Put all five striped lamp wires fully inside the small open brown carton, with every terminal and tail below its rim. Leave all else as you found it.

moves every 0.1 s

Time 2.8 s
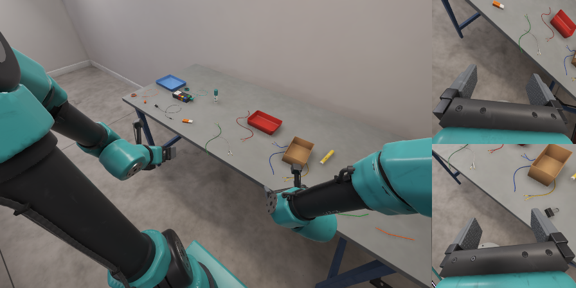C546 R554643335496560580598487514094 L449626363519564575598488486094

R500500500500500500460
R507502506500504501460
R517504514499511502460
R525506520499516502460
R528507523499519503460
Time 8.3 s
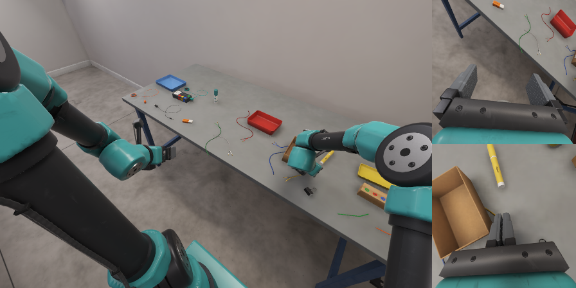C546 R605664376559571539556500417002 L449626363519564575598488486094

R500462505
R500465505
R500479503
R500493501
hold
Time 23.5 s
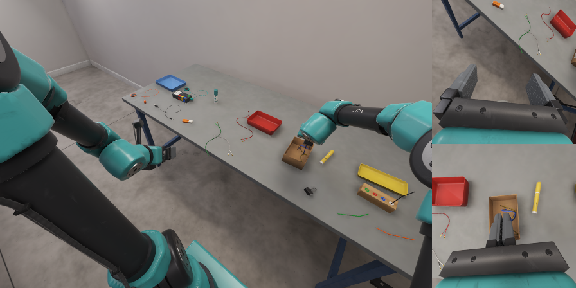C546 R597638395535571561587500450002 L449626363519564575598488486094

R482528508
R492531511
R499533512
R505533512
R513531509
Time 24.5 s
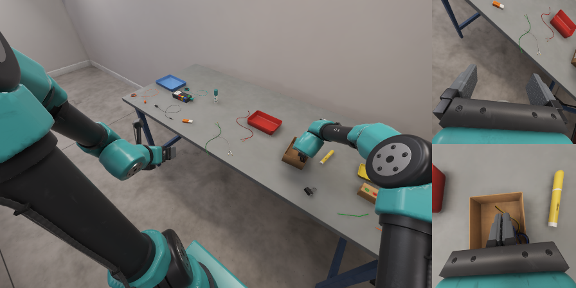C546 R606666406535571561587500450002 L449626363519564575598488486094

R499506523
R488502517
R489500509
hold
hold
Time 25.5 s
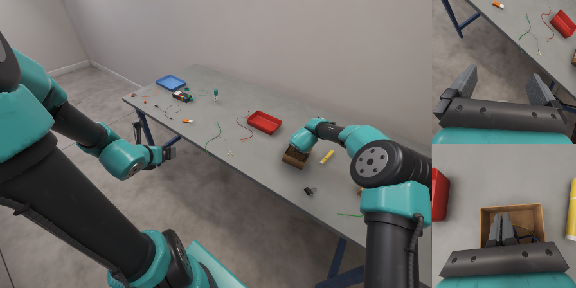C546 R603668413535571561587500450005 L449626363519564575598488486094

hold
hold
hold
hold
hold
hold
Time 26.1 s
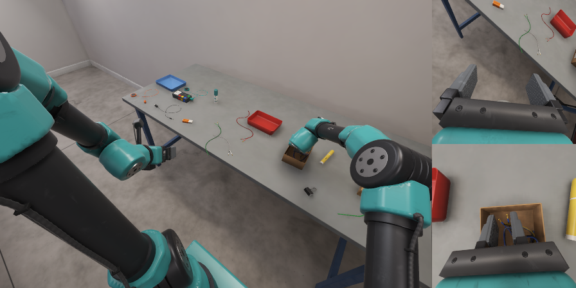C546 R603668413535571561587500450026 L449626363519564575598488486094

R495487491 L512504512498503499460
R490473481 L524508524495507498460
R488464476 L532511533493508498460
R491465472 L535511536493507499460
R501469464500503500500 L536512538493506500460
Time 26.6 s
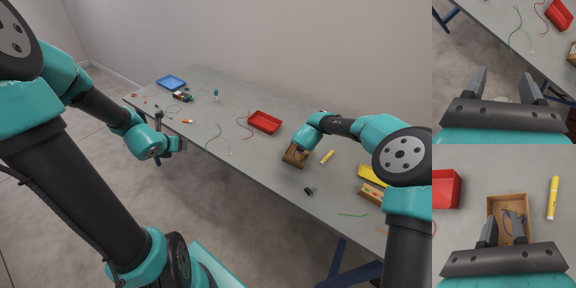C546 R599653402536571561586500450026 L463631378528570565596483476058

R515475457500506500500 L536512538493504501500
R523482455499507500500 L536512539494503502500
R527485455499508500500 L535511538495502503500
R526488460500507500500 L530510534496500503500
R523489465500506500500 L526508529497499503500
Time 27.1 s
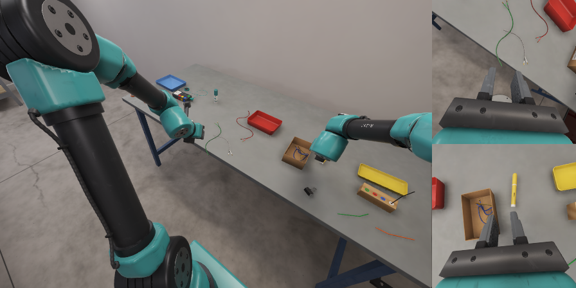C546 R611644379543570557579501439026 L482637398527578557596485475031

R521490466499506500500 L524508529498498503500
R525488461499507499500 L528509533498496504500
R528487457500508499500 L532510538499495505500
R529486454500508500500 L534510541500494505500
R528486454500508500500 L534511541500493505500
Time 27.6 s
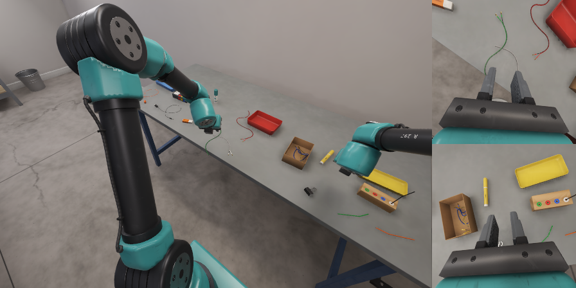C546 R625637357550570550571500429026 L498643417516581556598492483031

R529486454500508500500 L534510540501492505500
R529487454499508500500 L534510540502491504500
R529486454499508500500 L534510540503490504500
R528486454500508500500 L533511541503489504500
R528486454500508500500 L533510541504488503500
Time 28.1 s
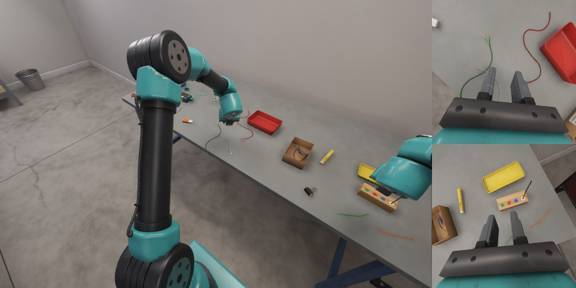C546 R639631334556570543561500421026 L515648437501580559600499499031

R529487454499508500500 L534510541506487503500
R529487455499508500500 L534510541507487503500
R528487456500508500500 L533510540507486502500
R525488459500507500500 L529509536508486501500
R520490467500506500500 L524507530507488500500
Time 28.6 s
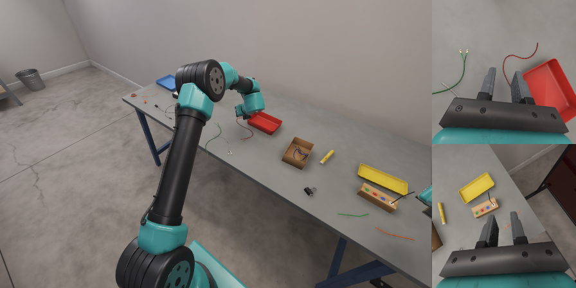C546 R654624310562571535549500413026 L533653457483573566597501524031

R511494482 L512504517
R503499494 L503501506502498500500
hold
hold
L498513503
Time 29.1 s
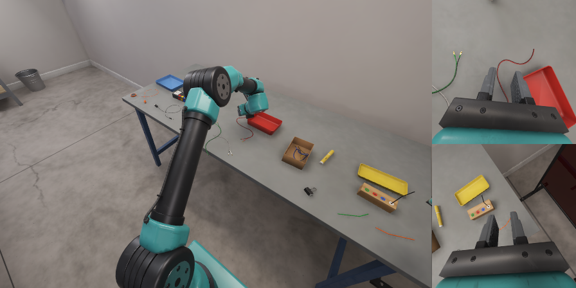C546 R657622305563571533546500411026 L536654462479571568595500530031

L497527506
L497533507
L498529506
L498525504
L499520501
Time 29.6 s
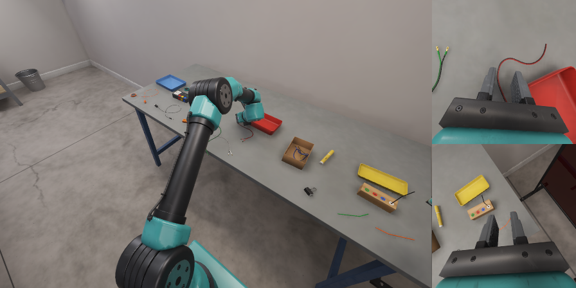C546 R657622305563571533546500411026 L535669465479571567595500530031

L500514500
L500510500
L500505500
hold
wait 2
L500503500
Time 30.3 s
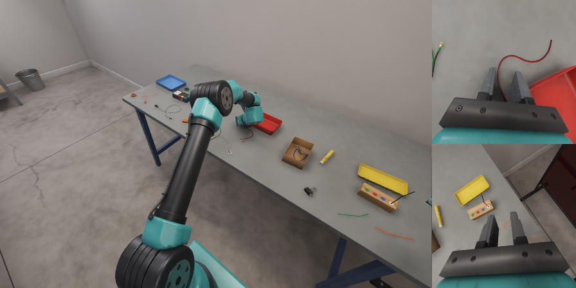C546 R657622306563571533546500411026 L535673465479571568595500530031

L500505500
hold
hold
L500503500
L500501500
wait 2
L500501500500500500474
hold
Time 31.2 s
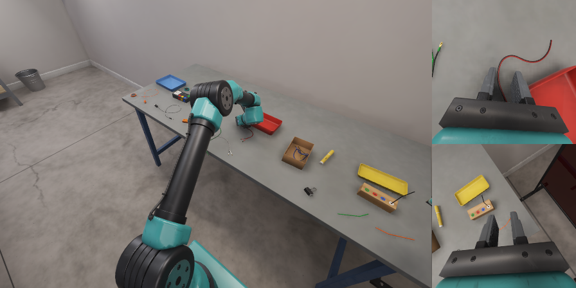C546 R657622305563571533546500411026 L535673465479571568595500530029

hold
hold
hold
hold
hold
hold
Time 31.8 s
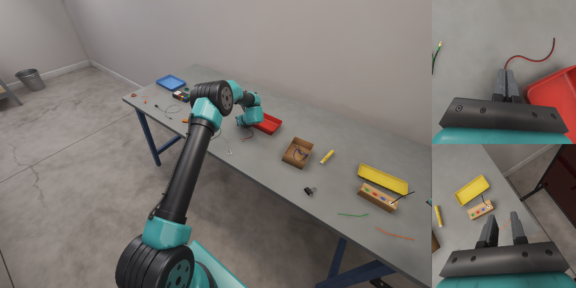C546 R657622306563571533546500411026 L535673465479571568595500530002

L499498500
L499494500
L501486500
L502479499
L504470497
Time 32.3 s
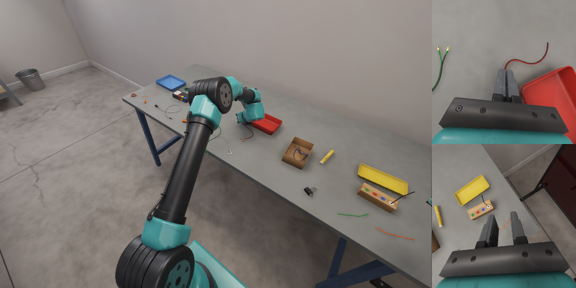C546 R657622305563571533546500411026 L536666464479571568595500530002

L506464495
L508462493
L508466493
L505479496
L501493499
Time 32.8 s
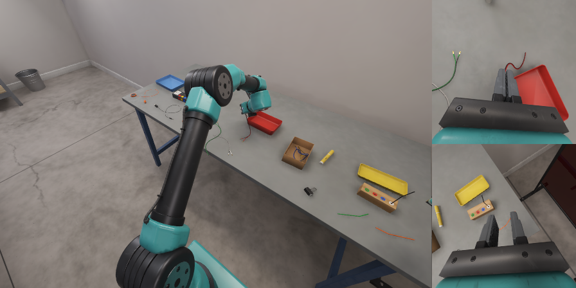C546 R657622305563571533546500411026 L539651461479571568595500530002

hold
hold
hold
hold
hold
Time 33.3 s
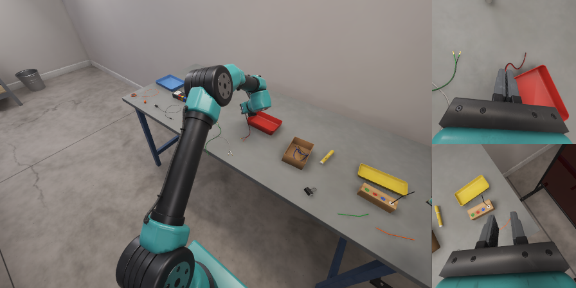C546 R657622305563571533546500411026 L539651462479571568595500530002

hold
hold
hold
hold
hold
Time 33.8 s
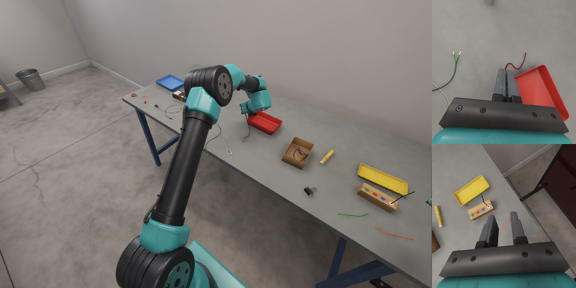C546 R657622305563571533546500411026 L539651462479571568595500530002

hold
hold
hold
hold
hold
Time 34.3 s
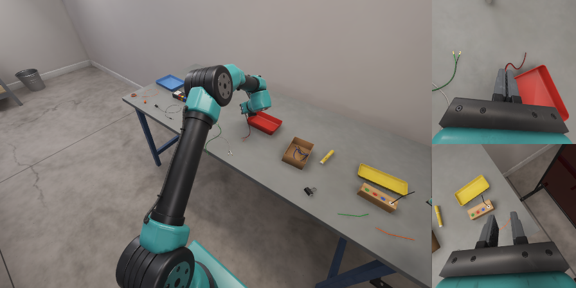C546 R657622305563571533546500411026 L539651462479571568595500530002

L502488498500503500500
L505474496500507500500
L507461494500510500500
L509455493499511500500
L510450492500512500500
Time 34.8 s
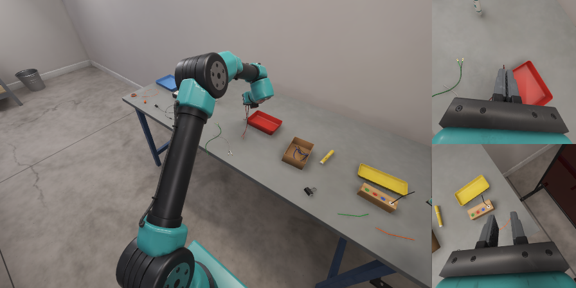C546 R657622305563571533546500411026 L542633459489571570599500515002

L512450490500513500500
L516453486500514500500
L521457480500515500500
L528465474500515499500
L532473469499515499500
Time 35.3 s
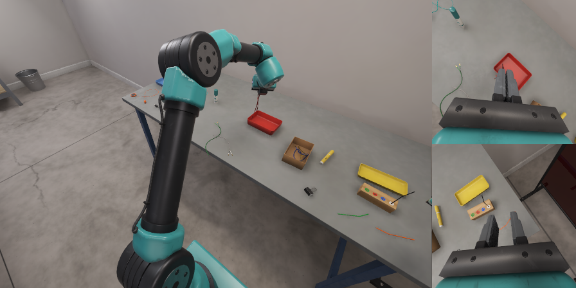C546 R657622306563571533546500411026 L552612450507570571600500491002

L536484465499515500500
L537492463500514500500
L539497462500514500500
L538499463500513500500
L538500463499513500500
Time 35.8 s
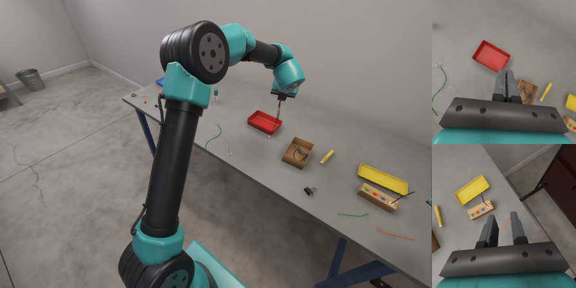C546 R657622306563571533546500411026 L574607428526571566593501463002

L537500464499513499500
L534501466500511499500
L533501467500510500500
L530501470500509500500
L527502473500508500500
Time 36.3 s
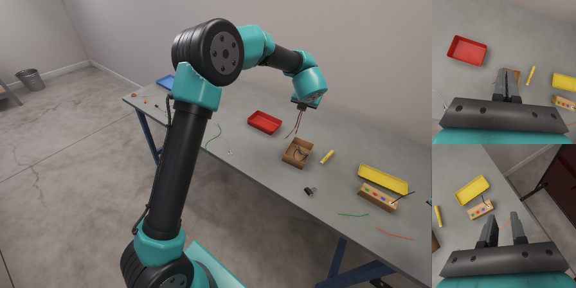C546 R657622305563571533546500411026 L590607411537571560585500447002

L522502478500508500500
L518501482499506500500
L513501487499504500500
L510501490500503500500
L504500495
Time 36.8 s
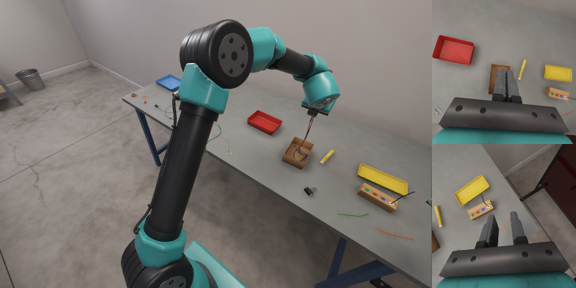C546 R657622305563571533546500411026 L599608402543571556579500439002

L502500498500501500500
hold
hold
hold
hold
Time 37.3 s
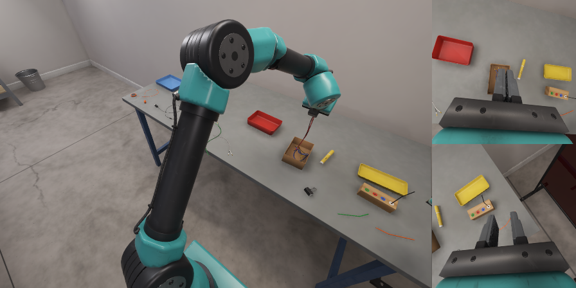C546 R657622305563571533546500411026 L600608402544571555578500438002

hold
hold
hold
hold
hold
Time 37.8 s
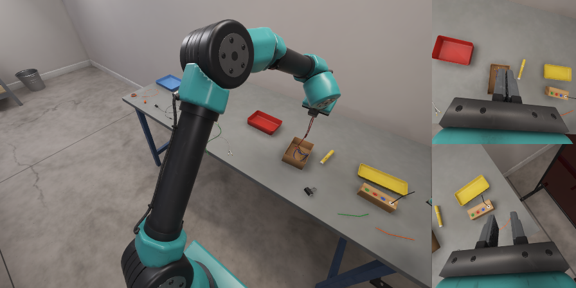C546 R657622305563571533546500411026 L600608402544571556578500438002

hold
hold
hold
hold
hold
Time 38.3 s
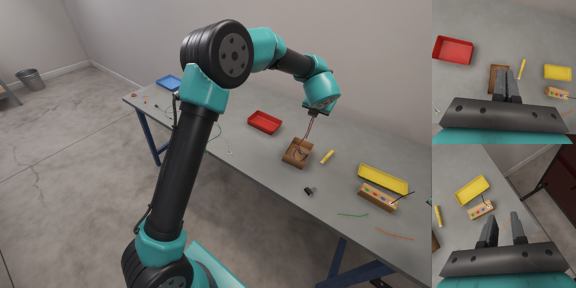C546 R657622305563571533546500411026 L600608402543571556579500438002

hold
hold
hold
hold
hold
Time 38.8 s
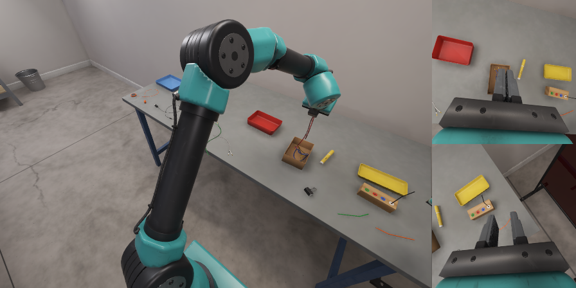C546 R657622305563571533546500411026 L600608402543571556579500438002

hold
hold
hold
hold
hold
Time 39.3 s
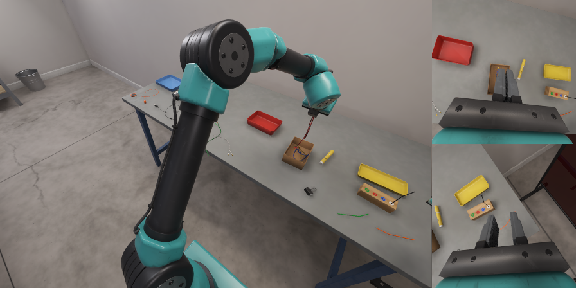C546 R657622305563571533546500411026 L600608402543571556579500438002

hold
hold
hold
hold
hold
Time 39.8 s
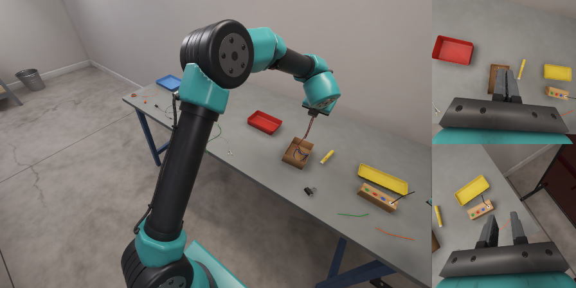C546 R657622305563571533546500411026 L600608402543571556579500438002

hold
hold
hold
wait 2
L500502500
L501513500
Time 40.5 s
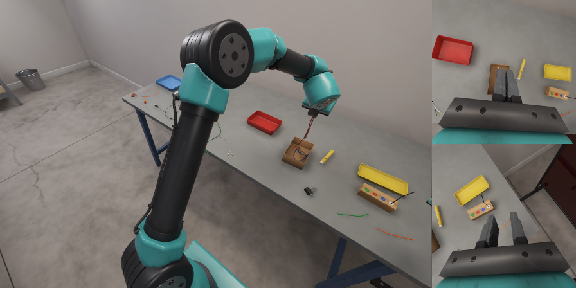C546 R657622306563571533546500411026 L600609402544571556579500438002

L502526500
L502534500
L502534502
L504531512
L505526524
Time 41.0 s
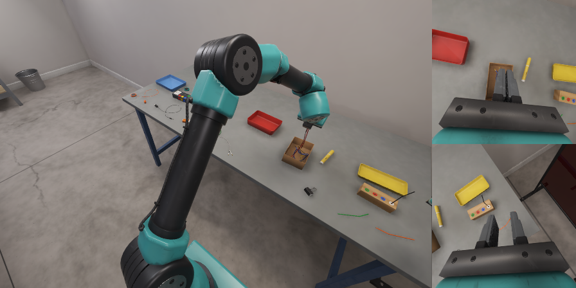C546 R657622305563571533546500411026 L602626405543571555578500438002

L507523529
L511522526
L519523513
L524526501
L520529492
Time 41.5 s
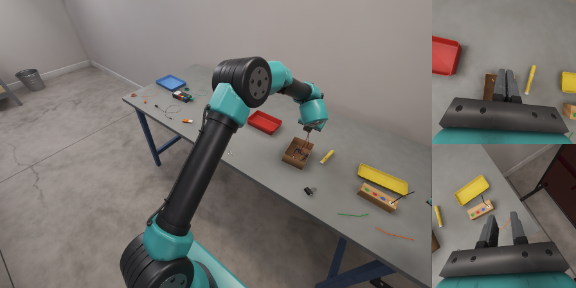C546 R657622305563571533546500411026 L611639413543571555578500438002

L512534490
L503535488
L497536487
L490534489
L484532492
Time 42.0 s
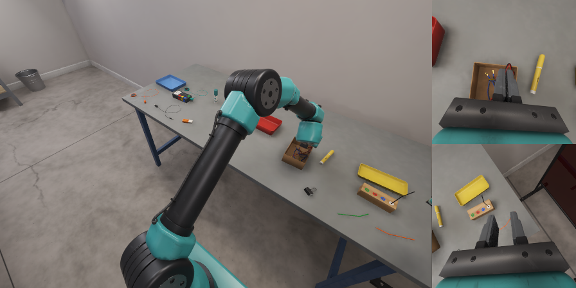C546 R657622306563571533546500411026 L609658407544571555578500438002

L476526496
L471521495500500500500
L473514486
L482510475
L498506475
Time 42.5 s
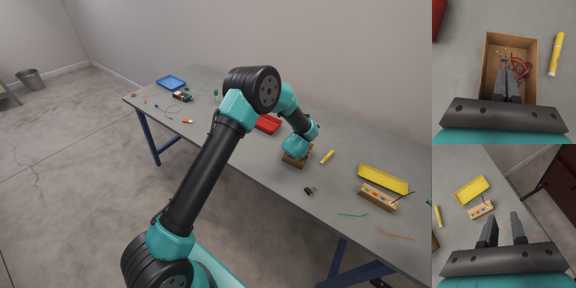C546 R657622306563571533546500411026 L598667400544571555578500438002

L511505480
L511503489
hold
L500500500
hold
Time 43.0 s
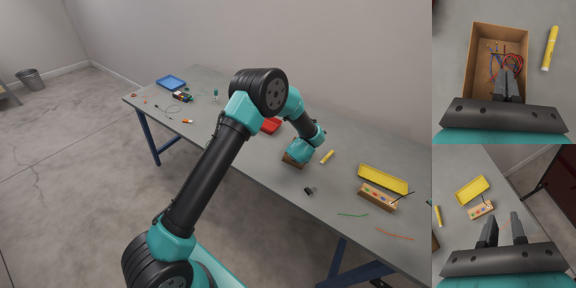C546 R657622306563571533546500411026 L601668396544571555578500438002

L500500500500500500524
hold
hold
hold
hold
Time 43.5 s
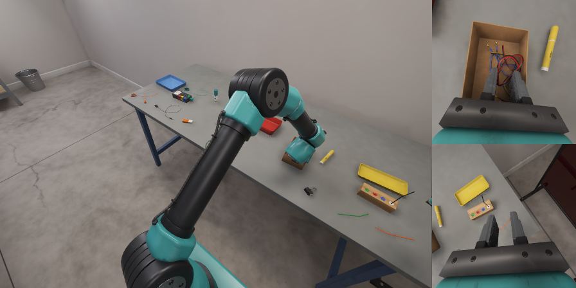C546 R657622305563571533546500411026 L601668396544571555578500438026

hold
hold
hold
L499498498500500500506
L493487491
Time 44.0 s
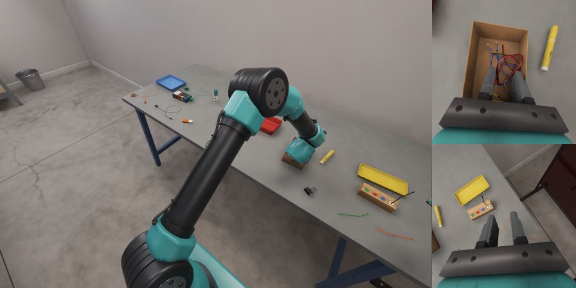C546 R657622305563571533546500411026 L600667395544571555578500438032

L486474484
L480466482
L475466484
L465474498
L455484512500499500500
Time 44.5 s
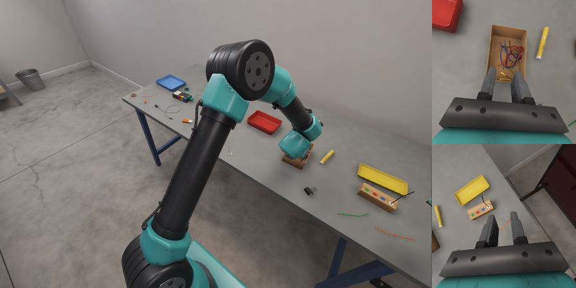C546 R657622305563571533546500411026 L586651390544571556579500438032

L450492522500498500500
L451494524
L451496525500499500500
L450496525
L450498525500498500500
